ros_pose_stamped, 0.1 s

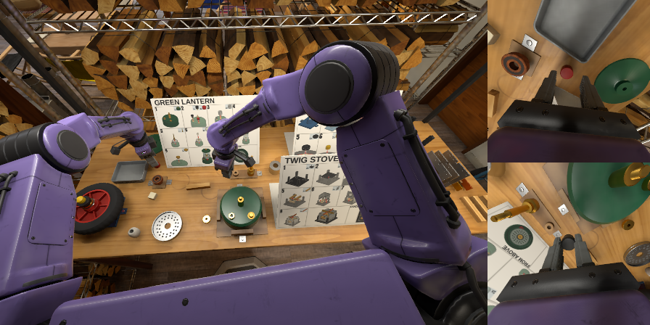R 473 -3 120, 1 1 -100, -89 45 -1, 25. L 625 319 49, 0 0 -100, 95 31 0, 46. Base. Camera 120 -10 714, 54 -8 -84, -15 -99 0
right_pose: {position: {x: 0.4731, y: -0.0033, z: 0.1202}, orientation: {x: -0.522, y: 0.853, z: 0.000, w: 0.007}}
right_gripper: {position: 0.0251}
left_pose: {position: {x: 0.6254, y: 0.3195, z: 0.0486}, orientation: {x: -0.587, y: -0.810, z: 0.000, w: 0.001}}
left_gripper: {position: 0.0462}
base: {forward: 0.0000, left: 0.0000, turn_left: 0.000}

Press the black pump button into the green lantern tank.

right_pose: {position: {x: 0.4208, y: 0.0175, z: 0.1463}, orientation: {x: -0.608, y: 0.794, z: 0.000, w: 0.001}}
right_gripper: {position: 0.0000}
left_pose: {position: {x: 0.6252, y: 0.3194, z: 0.0489}, orientation: {x: -0.587, y: -0.810, z: 0.000, w: 0.001}}
base: {forward: -0.0002, left: 0.0000, turn_left: 0.000}
